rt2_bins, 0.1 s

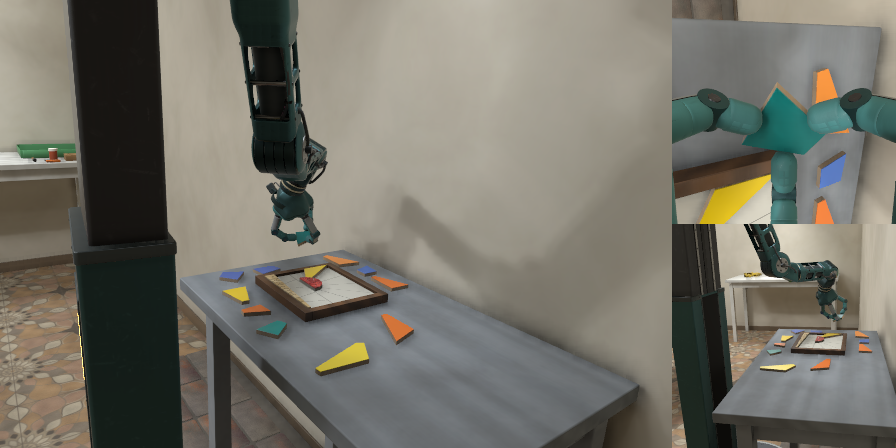R 349 400 878, 41 26 -87, 87 -39 29, 33, tips 0 -25 136, 22 13 137, -22 13 137. Base. Camera -176 -701 1230, 47 84 -25, 88 -48 4

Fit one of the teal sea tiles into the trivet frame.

0 127 125 130 125 113 153 223 128 128 128 128 128 128 128 128 128 128 128 128
